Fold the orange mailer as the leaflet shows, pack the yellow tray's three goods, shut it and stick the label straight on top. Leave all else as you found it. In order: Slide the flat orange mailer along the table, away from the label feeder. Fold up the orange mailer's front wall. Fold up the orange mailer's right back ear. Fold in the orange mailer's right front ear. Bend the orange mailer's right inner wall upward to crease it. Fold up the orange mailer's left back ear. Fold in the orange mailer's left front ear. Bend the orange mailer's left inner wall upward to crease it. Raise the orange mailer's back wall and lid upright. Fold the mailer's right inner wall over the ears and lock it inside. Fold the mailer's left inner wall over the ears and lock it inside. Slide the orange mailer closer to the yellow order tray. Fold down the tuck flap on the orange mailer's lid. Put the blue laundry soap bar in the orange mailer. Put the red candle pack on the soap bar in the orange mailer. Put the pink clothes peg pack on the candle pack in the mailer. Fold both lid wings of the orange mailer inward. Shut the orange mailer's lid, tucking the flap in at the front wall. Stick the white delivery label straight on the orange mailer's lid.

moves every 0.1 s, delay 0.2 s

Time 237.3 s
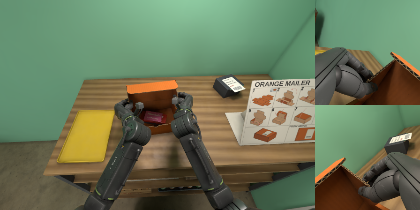C550 R521616359454537580587500550002t513533604i518548606m503547606r489548602l477543591e555627250 L468616351519537591598500480002t513470605i518455606m503456606r489454602l477460592e448627245 E497549

R503525483e525498489 L503525483
R503522487e518499490 L502521486
R502514491 L502514491
hold
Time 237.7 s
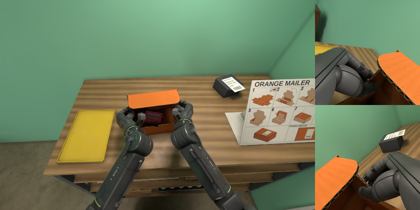C550 R522623354454537580587500550002t513533604i518548606m503547606r489548602l477543591e563627246 L469623345518537591598500480002t513470605i518454606m503456606r489454602l477460592e447628239 E497549

hold
L501501499
hold
Lt501496499i499505499m500502499
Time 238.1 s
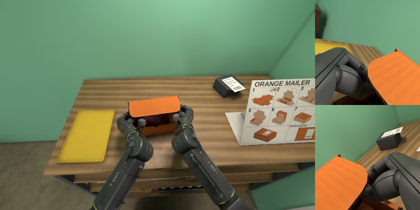C550 R522625352453537580586500550002t513533604i518548606m503547606r489548602l477543591e564627245 L469626344518537591598500480002t513470605i518455606m503457606r489454602l477460592e446628237 E497549

Lt500499500i500502500m500501500
Lt500501500i500499500m500499500r500499500
Lt500502500i500499500m500498500r500498500l500498500
Lt500502500i500498501m500498500r500497500l500497500
Lt500502500i500495501m500497500r500497500l500497500
Lt500505500i500493500m500493500r500494500l500494500
Lt500510499i500487497m500489499r500491500l500485500
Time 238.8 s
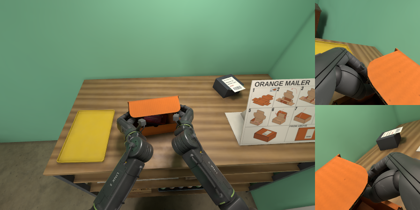C550 R522625352453537580586500550002t513533604i518548606m503547606r489548602l477543591e564627245 L469626344519537591598500480006t513472605i518452607m503454606r489452602l477458592e446628237 E497549

Lt500514500i500483497m500484499r500486500l499481500
Lt500516499i499479495m501480498r500484500l500483501
Rt500502499i499495498 Lt500517500i499484500m501484500r500481500l500480500
Lm501488500
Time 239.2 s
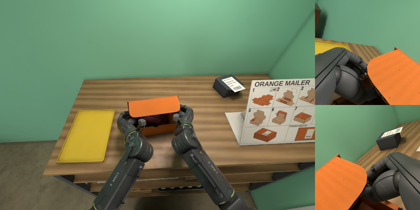C550 R522625352453537580586500550002t513533604i518548606m503547606r489548602l477543591e564627245 L470626344519537591598500479032t512483605i518437605m503441605r489440602l477442592e446628237 E497549

Lt500506500i500497502r501494500l501492499
Lt500501500m500497500l500497499
Li500501500
hold
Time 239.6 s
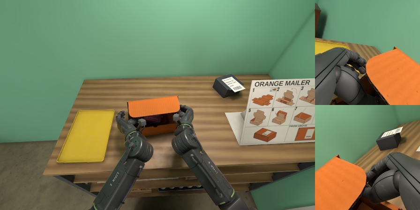C550 R522625352453538580586500550001t513532604i517547605m503546606r489548602l477543591e564627245 L470626344519537591598500479059t512497605i517425605m504426605r490425602l477425592e446628237 E497549

L500499497
L501500488
L501500478
L496499472499504501500
L490496473498508502500
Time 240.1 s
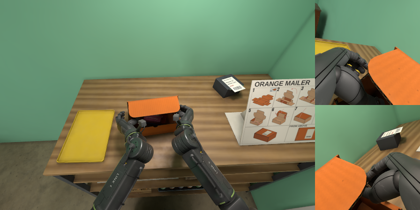C550 R522625352453538580586500550001t513532604i517547605m503546606r489548602l477543591e564627245 L470626341519537591598500479058t512496605i517426605m504425605r490425602l477426592e446628235 E497549

L482491480497514504500
L476487487496519505500e445492489
L473484492496522506500e434487496
L473483495495524506500
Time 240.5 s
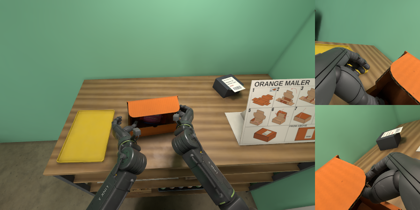C550 R522625352453537580586500550001t513532604i517547605m503546606r489548602l477543591e563627245 L466624334529541587594503467058t512496605i517426605m504425605r490425602l477426592e435628228 E497549

L476482497495524507500
L481481499496524508500
L488483501497523510500
L493484503499521513500
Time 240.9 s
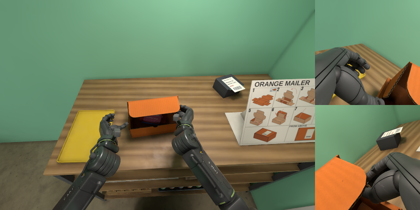C550 R522626352453538580586500550001t513532604i517547605m503546606r489548602l477543591e564627245 L459619333547548574582507443058t512496605i517426605m504425605r490425602l477426592e414621229 E497549

L497487504500520515500
L499487505500520516500e460470522
L501487506500520516500e464469525
L503486507500519516500e467468527
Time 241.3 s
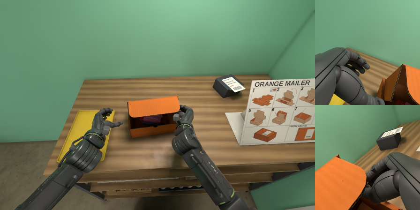C550 R522626352453538580586500550001t513532604i517547605m503546606r489548602l477543591e564627245 L457615334555557561565518426058t512496605i517426605m504425605r490425602l477426592e399612235 E497549

L504486507501519516500
L506487507501519516500
L507488507501520516500
L509488507501520516500
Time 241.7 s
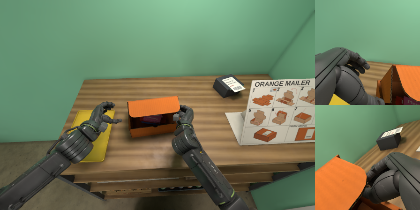C550 R522625352453538580586500550001t513532604i517547605m503546606r489548602l477543591e564627245 L458611336555567550543528414058t512496605i517426605m504425605r490425602l477426592e390602243 E497549

L512488507502519516500
L517487507504518516500
L525488506507517516500
L532488506511516515500
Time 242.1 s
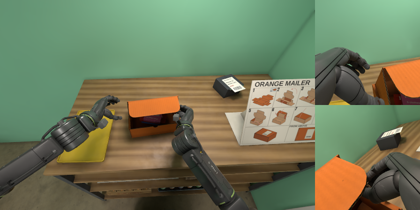C550 R522625352453538580586500550001t513532604i517547605m503546606r489548602l477543591e564627245 L462608338552576540518535408058t512496605i517426605m504425605r490425602l477426592e386595252 E497549

L538490505513516515500
L541491505514516515500
L543492504514515515500
L543493503514515515500
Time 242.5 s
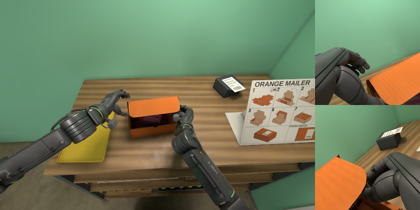C550 R522625352453538580587500550001t513532604i517547605m503546606r489548602l477543591e564627245 L473604340546579541495548412059t512497605i517426605m504425605r490425602l477426592e390596260 E497549

L543493503514515514500e521501530
L543493503513515514500
L543492503513515515500
L540493503513515514500
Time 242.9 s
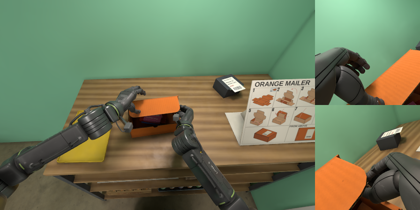C550 R522625352453538580587500550001t513532604i517547605m503546606r489548602l477543591e564627245 L486602342540580546472558424059t512497605i517426605m504425605r490425602l477426592e397597269 E497549

L529494502510511510500
hold
L506498499
hold
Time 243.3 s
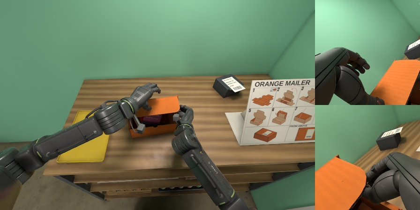C550 R522625352453538580586500550001t513532604i517547605m503546606r489548602l477543591e564627245 L497601343536579550455562436059t512497605i517426605m504425605r490425602l477426592e402596277 E497549

hold
hold
Rt500501500i500498500 L500505499
Rt500501500i500500501m500500501 L499511498
Rt500499500i500501500m500501500r500501500l500501500 L499515498
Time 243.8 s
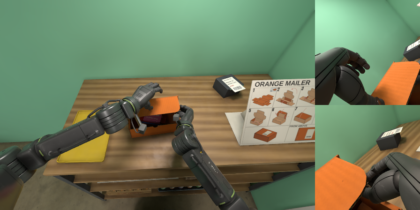C550 R522625352453538580586500550001t513532604i517547605m503546606r489548602l477543591e564627245 L497600343536579550454562436059t512497605i517426605m504425605r490425602l477426592e403596277 E497549

R500500498t500498500i500502499m500502500r500502500l500502500 L499515498
R502501490t500497500i500502499m500503499r500503500l500503500 L500511498
R507502480500499500500t500497500i500503500m500503500r500504500l500504500
R514502478499495499500t500492500i500508500m500510499r500508500l500509500
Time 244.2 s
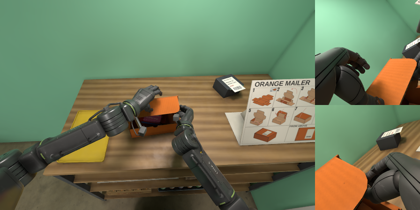C550 R522626351453538580586500550006t513530604i517549605m503548606r489550602l477544591e564627244 L497605343536579550454562436057t512495605i517426605m504425605r490425602l477426592e403598275 E497549

R521500482498490498500i500507500m500508500r500506500l500512500
R527498492497485497500e557482500 L501500499
R531497501495480496500l500506500
R531496508495478495500l500503500
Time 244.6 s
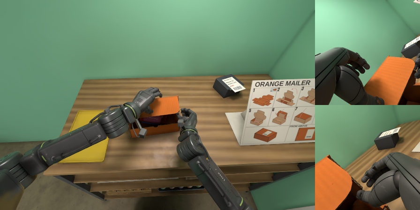C550 R526626346449539576583500556020t513524604i517556605m503556605r489556602l477554591e575625240 L497606343536579550454562436057t512495605i517426605m504425605r490425602l477426592e403599275 E497549

R527496513494477494500 Lt501501499
R519496519494477493500
R512497524494478491500 L499500499
R506498529495478490500r500500501 L499500499500501500500
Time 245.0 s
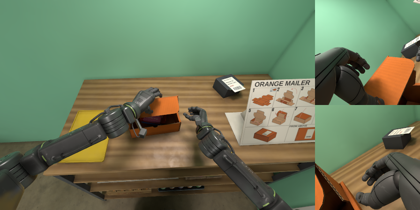C550 R535626348435547560567499574022t513522604i517557605m503557605r489557602l477559591e596613247 L497606343536579550454562436058t513496604i517426605m504425605r490425602l477426592e403599274 E497549

R502498532495479489500
R500499534495479488500
R499499535495479488500 Lt500501501
R498499535495478488500
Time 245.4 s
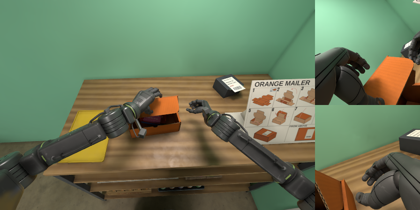C550 R536626357428557540547498588022t513522604i517557605m503557605r489557602l477559591e604601262 L497606342536579550454562436058t513496604i517426605m504425605r490425602l477425592e403599274 E497549

R497499535495478489500 Lt499501501
R494500536496479488500
R490502537497480487500 Lt499502500
R485504538499480486500
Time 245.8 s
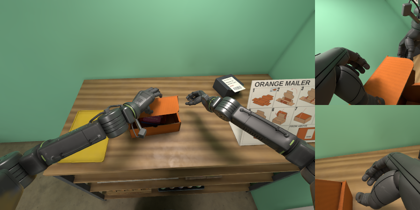C550 R536627367429568519524499597022t513522604i517557605m503557605r489557603l477559591e605588277 L497606342536579550454562436058t513496605i517426605m504425605r490425602l477425592e402599274 E497549

R480506539500480486500
R476507538500479485500
R474508537501479485500
R471509533501479485500
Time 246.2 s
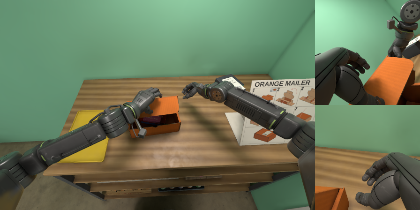C550 R532629379437578502502499600022t513522604i517557605m503557605r489557603l477559591e594582292 L497606342536579550454562436058t513496605i517426605m504425605r490425602l477425592e402599274 E497549

R468510527502480486500 Lt499502499
R459514514502480488500
R450517502503480489500
R443521490503480490500
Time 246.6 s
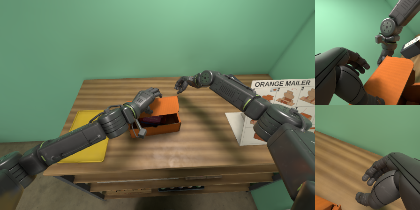C550 R523632390451587490479500598022t513522604i517557605m503557605r489557603l477559591e573581304 L497606342536579550454562436058t513496605i517426605m504425605r490425602l477425592e403599274 E497549

R444521483504481491500 L500500499t499501500
R455520479503487494500 L499507502
R470517479 L499515505t499500500
R484511484501497499500e500504498 L499521509
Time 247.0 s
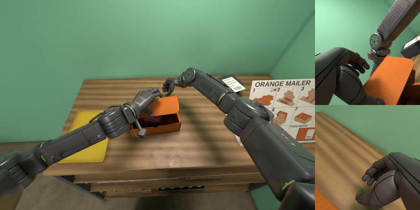C550 R507639388464592483458500591022t513522604i517557605m503557605r489557603l477559591e558582306 L497606342536579550454562436059t513497604i517426605m504425605r490425602l477425592e403599274 E497549

Re501501500 L500523510
L499523511499500501500
L499524510497500502500
Rt501497501 L500529509494499504500m500502500
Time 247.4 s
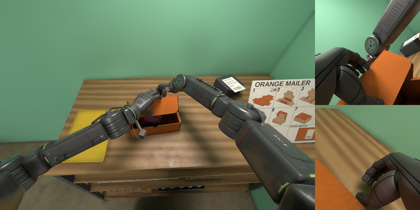C550 R501643384466593483454499589021t512523604i517557605m503557605r489557603l477559591e558584306 L497612345537579550454562437060t512496604i518425605m504424605r490425602l477425592e404601273 E497549

Rt502495501 L502531507492499506500i499506501
Rt502496501 L503526499492499507500i500505501
L503524494491500507500t498499501i500505501e504494510
Rt500498500 L504522490489500509500t498498501i500505501
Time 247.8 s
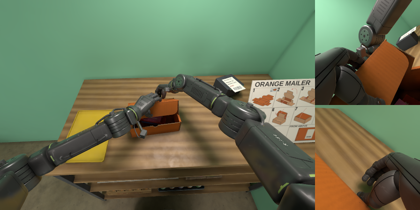C550 R501643384467593483454500589022t513522604i517557605m503557605r489557603l477559591e558584306 L497621347533583545452556433061t514497604i517423605m504425605r490425602l477425592e406601274 E497549

L505521489487500509500i500506501
L504515491490500508500t498497500i500504501r500501500l501500500
Lt499491500i500505500m500502500r500505500l500503500
Li500503500
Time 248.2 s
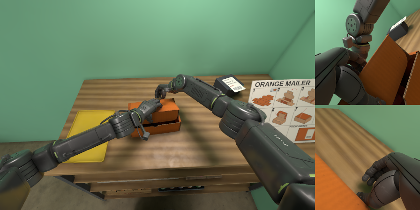C550 R501643384466593483454500589021t512523604i517557605m503557605r489557603l477559591e558584306 L498628344526590535448544427062t514499605i517424605m504426605r490425602l477425592e407599278 E497549

hold
L501501499499501501500
Rt501497501 Lm500502500
hold
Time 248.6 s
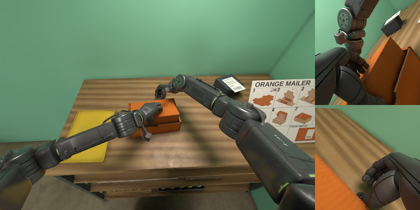C550 R501643384466593483454500589022t512523604i517557605m503557605r489557603l477559591e558584306 L498629343523592532447540425059t514497605i517424605m503426605r490430602l477428592e408599278 E497549

Lt498494500
R504491501t501491500i500505500m500505500r500506500l500506500 L499500499499500501500t499497500i500502500m500501500
R509476505500501500500 L496499497497500502500t500501500i501500500m501500500
R514462509t501490500 L495499496496501504500i500499500m500499500r500499500l500499500
R518455511501501500500 L495500495494501505500t499502500i500499500m500499500r500498500l500498500
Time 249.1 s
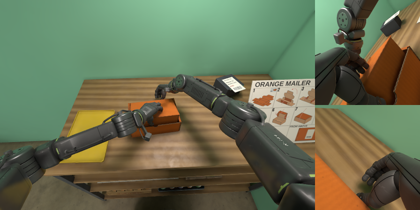C550 R501642384466593483454500589027t512520605i517559605m503559606r489560603l477562591e559583306 L498629343523592532446539425060t515497605i517424605m503426605r490430602l477428592e407598278 E497549

R518457511505502501500t500500499 L496501494493501506500t498502500i499499500m500498500r500497500l500497500
R518462511511505503500t500504500 L497504493492500506500t499503500i499499500m500498500r500496500l501499500
R518468509517507505500 L498505493491500506500t499508500i500494501m500492500r500487500l500491497
R518472508520508507500 L499507493491500506500t499509499i501493500m500489500r500484500l500490496
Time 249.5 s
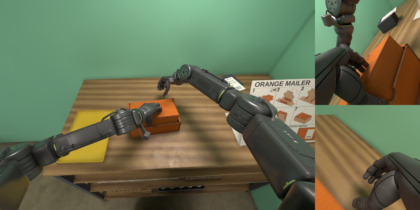C550 R506629388466593486455497589036t513513604i517562605m503562605r489563603l477564591e566578307 L496630342518595526444532423067t515499605i517419605m504421605r490428602l476425592e406595280 E497549

R518474507522508508500 L499508493491500507500t499507499i501495499m500489500l500491496
R517475507522509508500 L499509494491500507500i501497499l500494497
R517476508522509508500t499500500 L499509495491500507500m499500500
R516475507522508508500 L500509496492500506500m500503500
